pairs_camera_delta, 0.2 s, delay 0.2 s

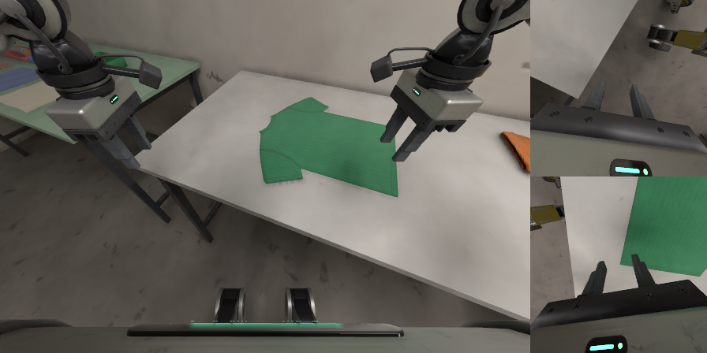R 254 -61 348, 2 63 78, 0 -78 63, 45. L -244 -46 338, -2 62 78, -1 78 -63, 42. Base. Head 0 52. Camera 401, 0 -62 -78

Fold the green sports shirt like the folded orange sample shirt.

R: position x=+0 y=+0 z=+0 rotation rx=+0.0 ry=+0.1 rz=+0.0 | L: position x=+0 y=+0 z=+0 rotation rx=+0.1 ry=+0.0 rz=+0.0 | base forward=+16 left=-2 turn_left=-11.6 | head pan=+0.1 tilt=+0.0
